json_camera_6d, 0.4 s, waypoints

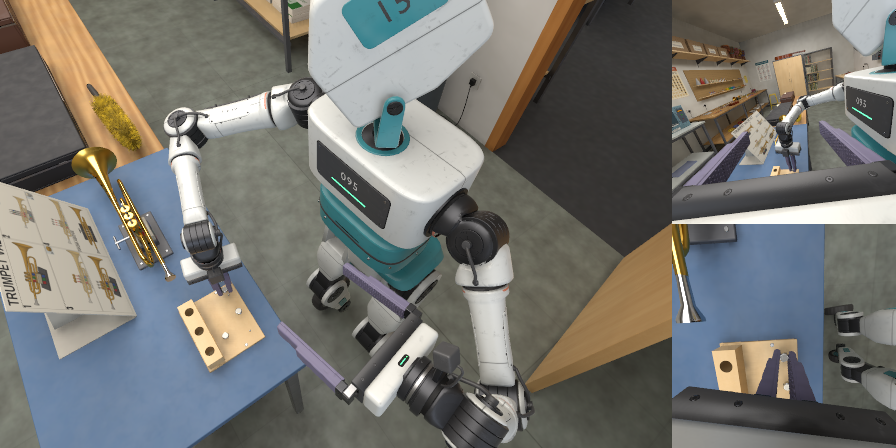R -298 172 1019, -4 56 83, 91 -32 26, 15. L -24 116 578, -74 -50 46, 68 -55 48, 128. Base. Camera 995, 4 -56 -83
{"right": {"position": [-0.298, 0.172, 1.019], "rotation": [-0.405, -0.768, 0.496, 0.913, -0.315, 0.259], "gripper": 0.015}, "left": {"position": [-0.024, 0.116, 0.578], "rotation": [-0.012, -0.665, -0.746, 0.677, -0.555, 0.483], "gripper": 0.128}, "base": [0.000, 0.000, 0.000]}

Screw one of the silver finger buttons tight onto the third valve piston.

{"right": {"position": [-0.312, 0.092, 0.924], "rotation": [-0.409, -0.767, 0.495, 0.911, -0.318, 0.261], "gripper": 0.000}, "left": {"position": [-0.024, 0.116, 0.578], "rotation": [-0.012, -0.665, -0.746, 0.677, -0.555, 0.484], "gripper": 0.128}, "base": [0.000, 0.000, 0.000]}
